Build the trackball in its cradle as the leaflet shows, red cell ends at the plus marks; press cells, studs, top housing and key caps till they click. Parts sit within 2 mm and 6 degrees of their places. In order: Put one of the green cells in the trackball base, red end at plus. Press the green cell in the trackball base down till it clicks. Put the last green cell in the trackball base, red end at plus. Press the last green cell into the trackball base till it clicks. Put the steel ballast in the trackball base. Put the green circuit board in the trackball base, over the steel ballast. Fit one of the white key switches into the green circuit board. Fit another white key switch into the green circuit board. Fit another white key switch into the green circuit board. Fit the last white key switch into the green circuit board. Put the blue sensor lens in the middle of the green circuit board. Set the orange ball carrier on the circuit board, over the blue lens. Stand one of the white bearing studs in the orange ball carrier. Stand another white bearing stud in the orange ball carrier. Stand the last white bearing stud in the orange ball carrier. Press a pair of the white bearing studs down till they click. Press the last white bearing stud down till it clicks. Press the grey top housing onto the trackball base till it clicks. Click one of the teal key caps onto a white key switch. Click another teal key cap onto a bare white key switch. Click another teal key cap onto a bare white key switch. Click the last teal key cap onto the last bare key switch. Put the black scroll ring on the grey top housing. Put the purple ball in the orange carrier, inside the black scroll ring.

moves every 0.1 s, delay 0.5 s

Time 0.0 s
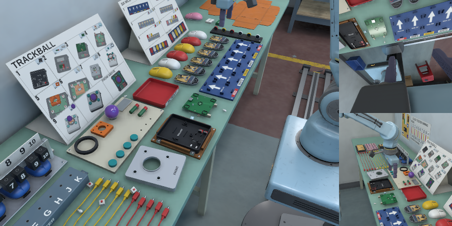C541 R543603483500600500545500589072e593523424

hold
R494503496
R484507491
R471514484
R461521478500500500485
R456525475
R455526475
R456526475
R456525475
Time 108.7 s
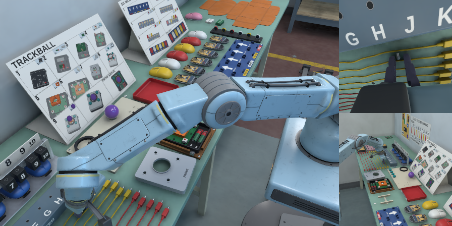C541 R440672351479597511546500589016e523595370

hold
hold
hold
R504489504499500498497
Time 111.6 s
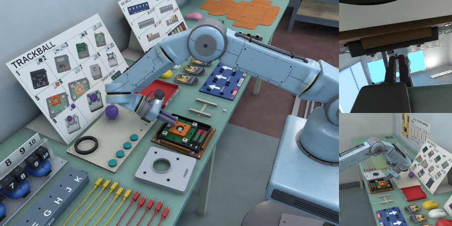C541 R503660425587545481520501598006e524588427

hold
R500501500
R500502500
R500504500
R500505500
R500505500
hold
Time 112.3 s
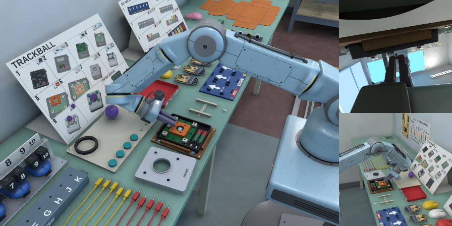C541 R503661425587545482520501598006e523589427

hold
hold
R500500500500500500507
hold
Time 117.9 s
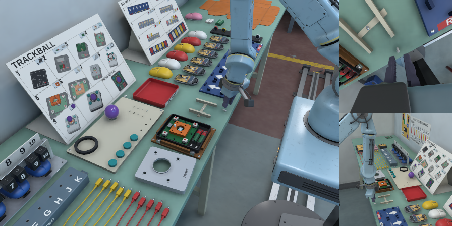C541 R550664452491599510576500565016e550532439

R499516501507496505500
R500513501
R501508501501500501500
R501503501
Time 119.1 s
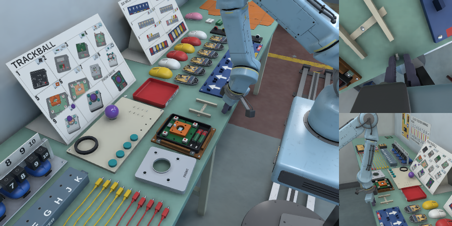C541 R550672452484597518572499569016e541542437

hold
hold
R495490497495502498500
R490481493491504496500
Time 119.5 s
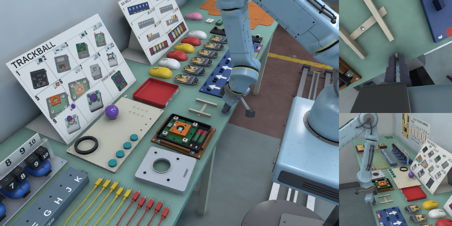C541 R550672452484597518572499569007e541542437

R486483489486507494500
R482490486482508492500
R480493487480509491500
R477493484477510490500
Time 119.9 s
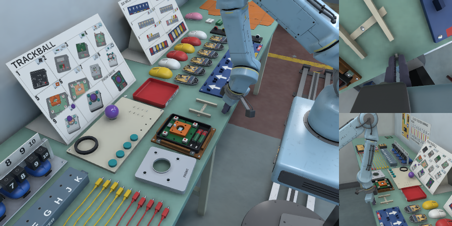C541 R550671452484597517573500569006e541542437

R474493482475511489500e523519547
R471493480473512489500e514527541
R469492478471513489500
R468491478470513488500
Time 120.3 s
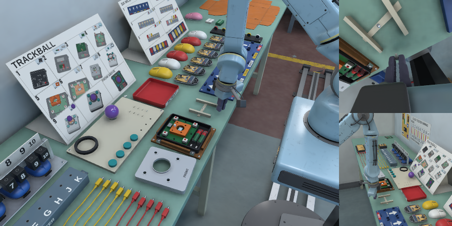C541 R543665447495600496580506560006e553533444

R467490478469514488500
R467491478469514488500
R468493480470513488500
R474501484476511490500
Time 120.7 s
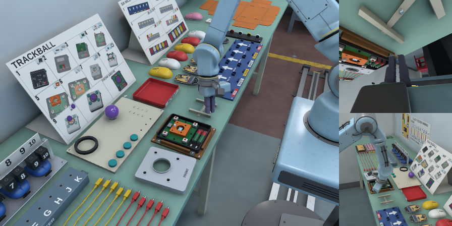C541 R532662439507592461590511542006e562540463

R482508489484508494500
R491509493491504497500
R497506497
R499504500
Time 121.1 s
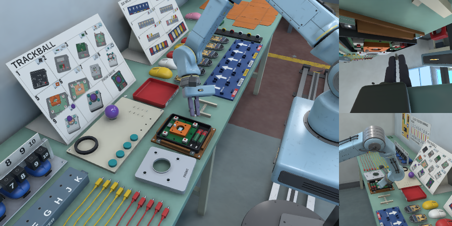C541 R518658430510564424598507518006e561557475

hold
hold
hold
hold
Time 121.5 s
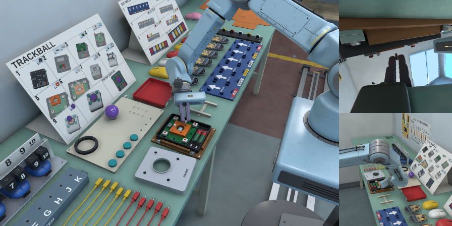C541 R511660425507546411600500508006e558572480

R500501499
R501502499
R501504500
R500505501
R499505500
hold
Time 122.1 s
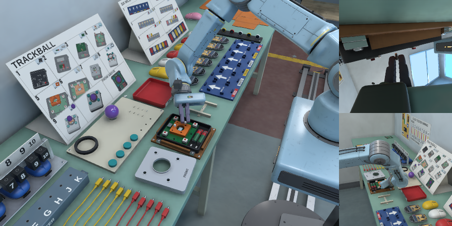C541 R511661426507546411600501508006e558574480

R500501500
hold
hold
R500500500500499500507
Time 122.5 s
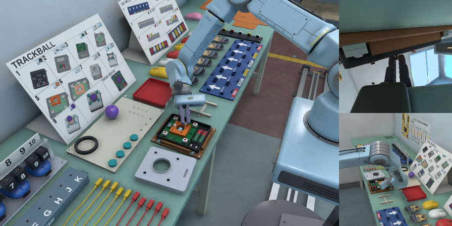C541 R511662425507546411600501508006e557575480

hold
hold
hold
hold
hold
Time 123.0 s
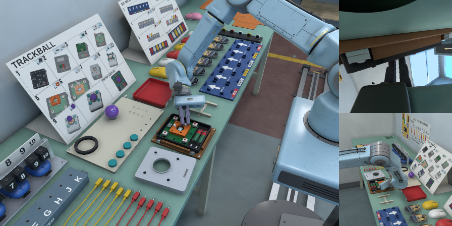C541 R511663425507546411600501508006e557575480

R499500500500501500500
R498499500
R498495500
R498490501
R494484505501503500500
R487482512502507499500
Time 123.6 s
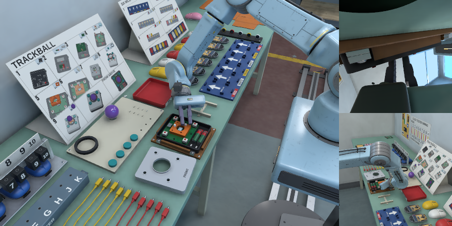C541 R511663425507546411600501509013e557576480

R473488526505514497500e505489500
R461497538508521496500e502495500
R455502544509524496500
R454503545509525496500
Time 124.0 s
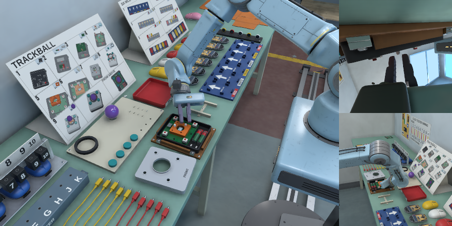C541 R510660426506546411600501508014e557574480

R454503546509525496500
R454503546510525496500
R455503545510525496500
R454504546509525496500
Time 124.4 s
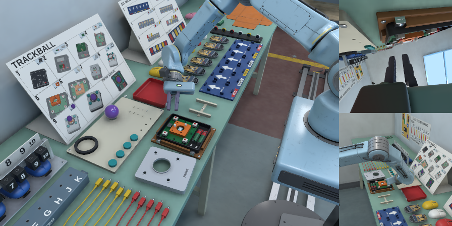C541 R497656438488554417599497484013e559569479

R455505547509524496500
R458507543509523497500
R471513530507517498500
R484518517504510499500
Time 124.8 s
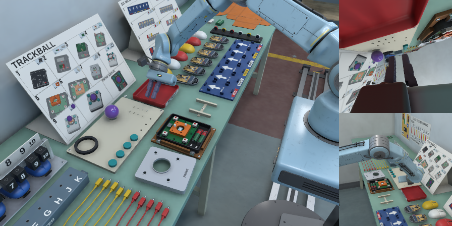C541 R477657458464566434586495449013e554569476

R494515507
R498508502501501500500
R500503500
R500502500
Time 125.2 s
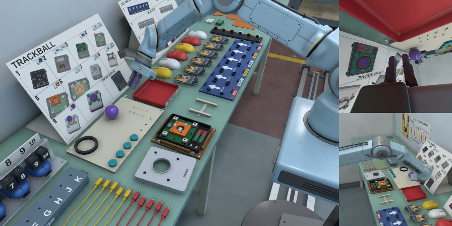C541 R459660477450575457564499423013e546574469

hold
hold
hold
R494505494496490504500
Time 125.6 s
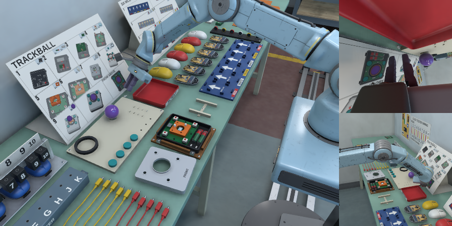C541 R457665480448577462560500420013e543579468

R489508489493481508500
R492509493495485506500
hold
hold
hold
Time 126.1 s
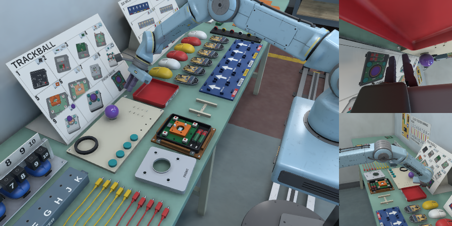C541 R456665479448576461561500421013e542579468

hold
R500501499
R500504500
R500506500
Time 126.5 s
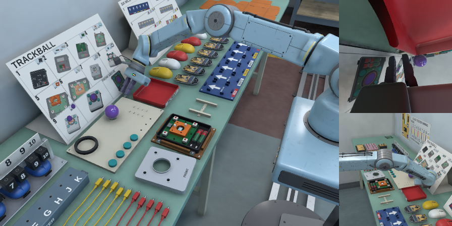C541 R454668477451570447574501432013e541592468

R500506500
R500505500
R500505500
R500504500
hold
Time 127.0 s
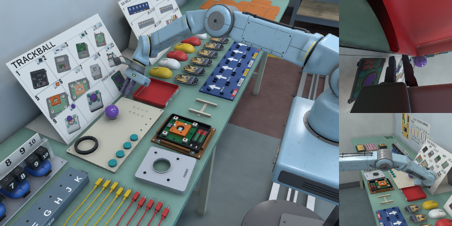C541 R454668476451570448574500432013e541593468

hold
R501500499
R501500498499500500493
hold
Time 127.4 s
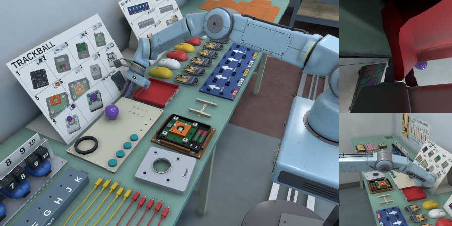C541 R454671477451570447574500432013e540595468

hold
R500500500
hold
R500500500500500500497
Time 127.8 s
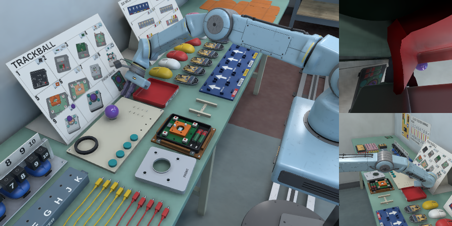C541 R454671476451570448574500432013e540595468

hold
hold
R502494502
R506487503500499500500
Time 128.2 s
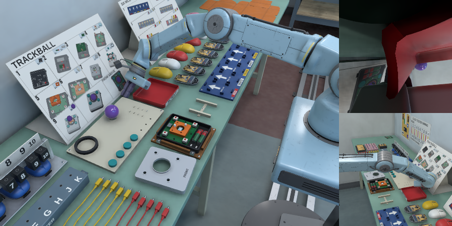C541 R454671476451569447574500432007e541595468

R515478498500496500500
R525475490500492500500e516463511
R536482482500487500500e520464512
R546494476500482499500e519470510
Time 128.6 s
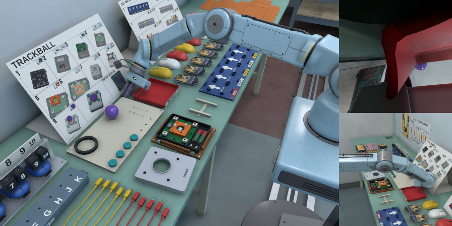C541 R454671476451569447574500432007e541595468

R550500472500481499500e518474509
R551500471501480500500
R551500473501480500500
R550501473500481499500
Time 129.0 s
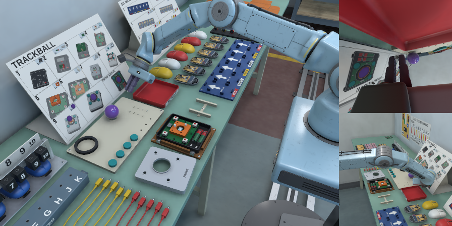C541 R460663475454569444577500437007e545584471

R544507476500483499500
R535514481500486499500
R520519489500492499500
R507519496
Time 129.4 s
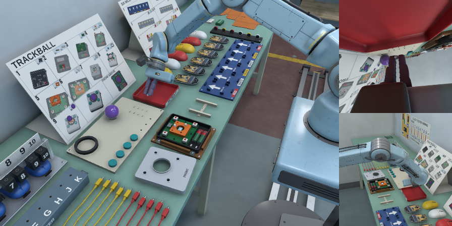C541 R481661463471570435591501459007e553572476

R501514499
R500508500
R500504500
hold
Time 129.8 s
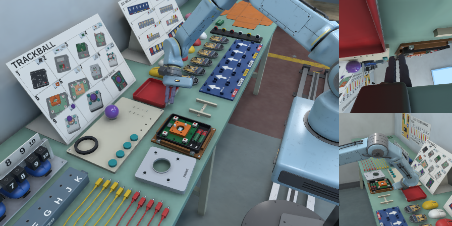C541 R499664453487570430599501483007e557566477

R500501500
hold
hold
hold
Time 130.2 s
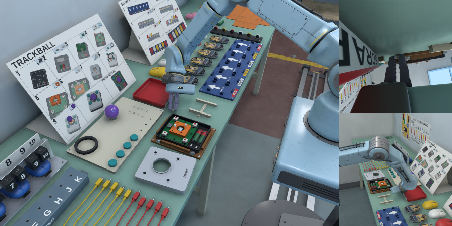C541 R501670452489570430599500485007e556570478

R500500500500500500505
hold
hold
hold
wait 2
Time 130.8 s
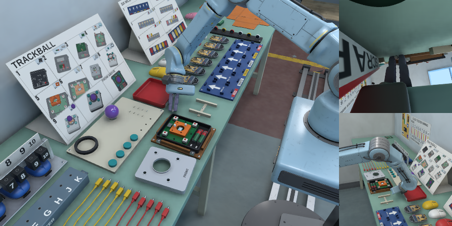C541 R501671452489570430599500485007e556571478

R499500500
R498499500
R499496500
R500492500501500500500
R500490500506500499500
R500490500513500498504
R500494499521499497500
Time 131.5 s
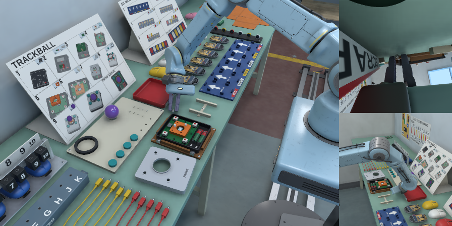C541 R501671452489570430599500485012e556571478

R500498499527499496500
R500499500530499495500
R500498501531499495500e474469442
R500498501531500495500e475476439
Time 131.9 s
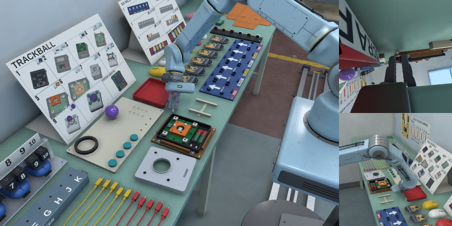C541 R501668452490573432599500485012e555567476

R500498501530500496500e475484437
R500498500525499497500
R500498500519499497500
R500500501511500498500
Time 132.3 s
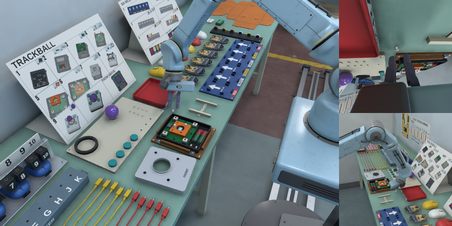C541 R501667452495593463599500486016e547552458

R500502500
R501503501
R500502500
hold
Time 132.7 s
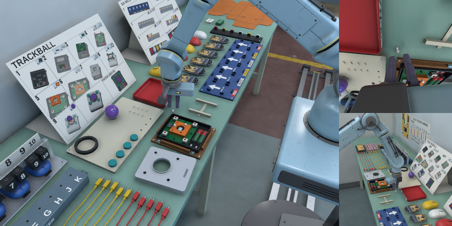C541 R501666453501600504599500487016e538544433

hold
hold
R500507500506500499500
R500512501510501499500
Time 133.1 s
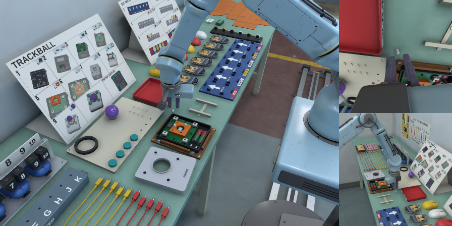C541 R501666453502599514599499487016e535544425

R499513499508501499500
R500511501
R501507500
hold
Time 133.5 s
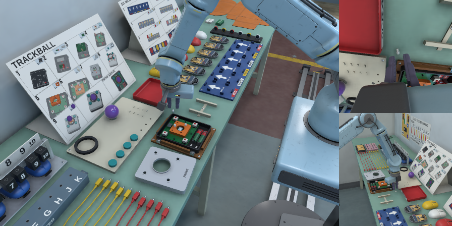C541 R501666453503599515599499487016e534544424

R501500499
R501500500500499500491
hold
R500500500500500500500
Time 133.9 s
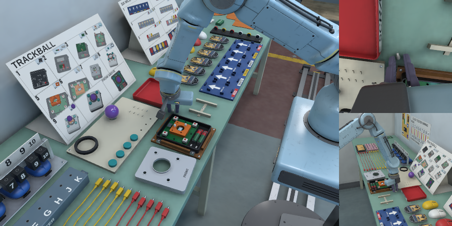C541 R501672453504597524599499486016e529550415

hold
R500500500500500500497
hold
hold
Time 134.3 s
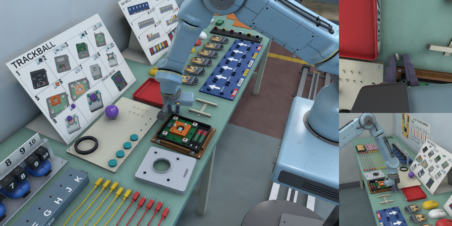C541 R501672453504597524599499487012e529550415

hold
R500491500
R500481498498501501500
R502473490490502503500
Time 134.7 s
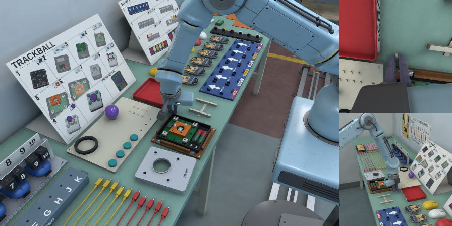C541 R501672453504597524599499487006e529550415

R504472482481504505500
R505481478475505508500e535478556
R505491473472505509500e532491559
R504495472470505509500e529501559
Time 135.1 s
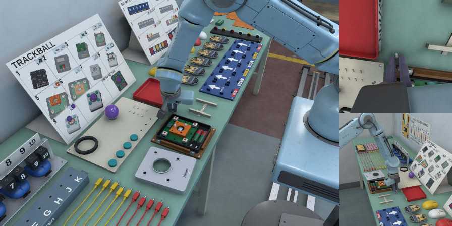C541 R501669453504597524599499487006e530549415

R504495472470506509500e527509557
R504496472470506509500e527516557
R504496472470506509500e529525560
R504494472470506510500
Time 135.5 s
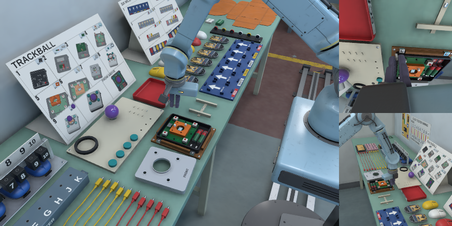C541 R503660445495600495598504480006e541538430

R505494473470506510500
R504498475470506509500
R504503477472505509500
R502508484481504507500
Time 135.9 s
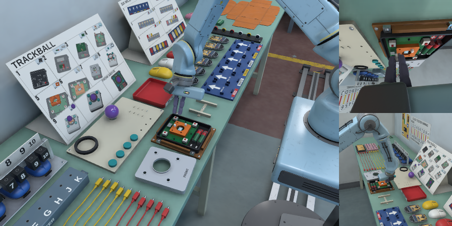C541 R505658433481587455595505469006e553541454

R501511491490502504500
R501510496495501501500
R501507499
R500503500
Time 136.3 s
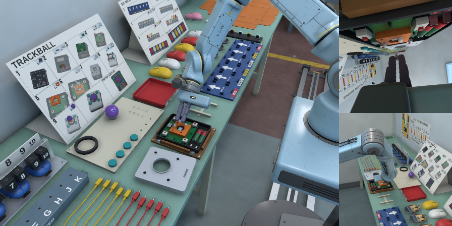C541 R506656421466558426591502459006e566558479

hold
R500501500
hold
hold
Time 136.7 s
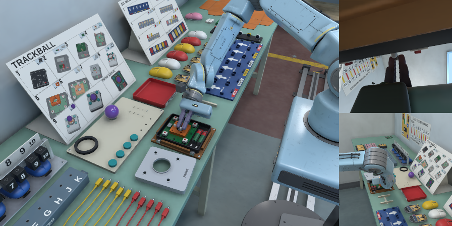C541 R507660418461545420590500456006e572576489

hold
hold
hold
R500502500
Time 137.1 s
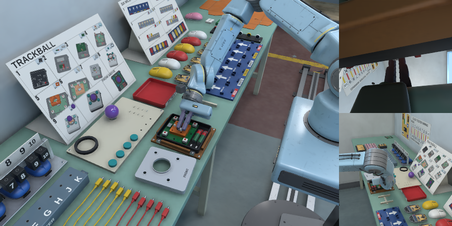C541 R507661418461545420590500456006e571577490

R500504500500499501500
R500505500
R500504500500500500500
R500500500500500500500
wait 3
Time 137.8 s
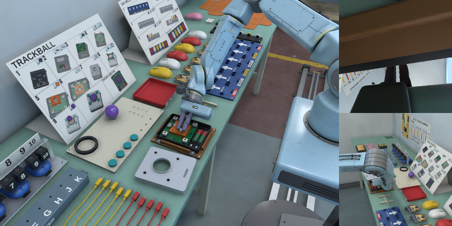C541 R507662418461545420590501457006e571578490

hold
hold
hold
R500500499
R501499498
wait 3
R499501500
hold
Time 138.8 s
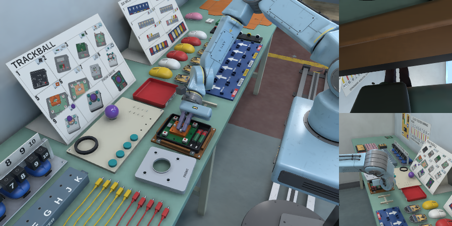C541 R507662418461545420590501457006e571578490

R500502500
R500503501
hold
hold
hold
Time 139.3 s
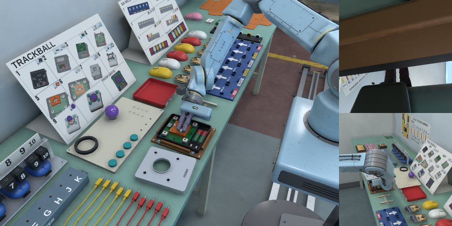C541 R507662418461545420590501457006e571578490

R500500500500500500507
hold
hold
hold
hold
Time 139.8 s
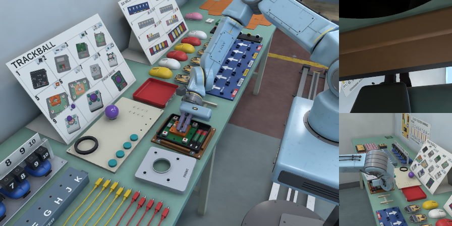C541 R507663418461545420590501457006e571579490

hold
R499500501
R498499501
R499495501
R500491500501500500500
R500492501506498499500
R499495502513495497515
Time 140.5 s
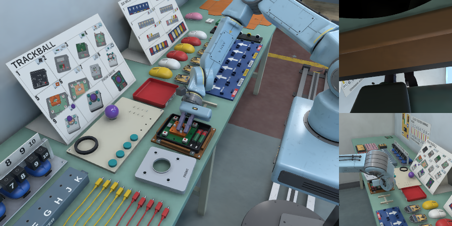C541 R507663418461545420590501457013e571579490

R498499503520491495500
R498502505526489494500
R497502506529488494500
R498501507529488494500
